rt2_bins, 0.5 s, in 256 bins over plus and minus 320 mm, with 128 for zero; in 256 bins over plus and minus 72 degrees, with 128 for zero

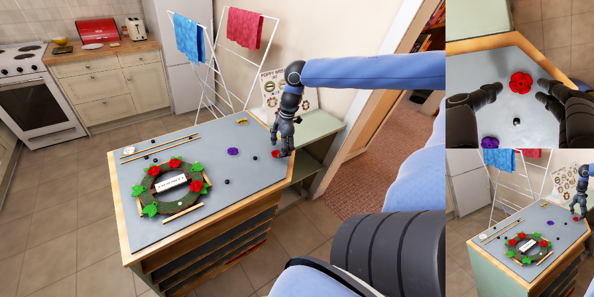R 599 -608 56, 0 0 -100, -98 22 0, 65, tips 0 -45 176, 15 43 178, -15 43 178. Base. Camera 127 -49 682, 65 -35 -68, -48 -88 0

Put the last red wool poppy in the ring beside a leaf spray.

0 128 128 120 128 128 128 174 128 131 128 128 126 128 128 125 128 128 128 128
